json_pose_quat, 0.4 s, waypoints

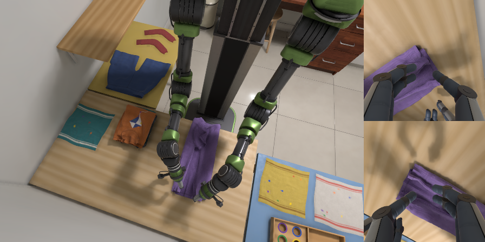R 622 -88 101, 10 14 -98, -79 -59 -17, 31, tips 0 -25 146, 12 24 146, -12 23 146. L 658 37 100, 13 -16 -98, 79 -58 20, 32, tips 0 25 146, 12 -24 146, -12 -23 147. Base. Camera 727 -52 1081, -39 -11 -91, -30 95 1
{"right": {"position": [0.622, -0.088, 0.101], "rotation": [0.086, -0.891, 0.445, -0.014], "gripper": 0.031, "thumb": [0.000, -0.025, 0.146], "index": [0.012, 0.024, 0.146], "middle": [-0.012, 0.023, 0.146]}, "left": {"position": [0.658, 0.037, 0.100], "rotation": [0.101, 0.889, 0.447, 0.024], "gripper": 0.032, "thumb": [0.000, 0.025, 0.146], "index": [0.012, -0.024, 0.146], "middle": [-0.012, -0.023, 0.147]}, "base": [0.000, 0.000, 0.000]}

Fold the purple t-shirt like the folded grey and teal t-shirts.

{"right": {"position": [0.659, -0.082, 0.094], "rotation": [0.086, -0.864, 0.496, -0.016], "gripper": 0.032, "thumb": [0.000, -0.024, 0.145], "middle": [-0.012, 0.024, 0.147]}, "left": {"position": [0.660, 0.044, 0.093], "rotation": [0.087, 0.865, 0.493, 0.016], "gripper": 0.031, "thumb": [0.000, 0.025, 0.145]}}
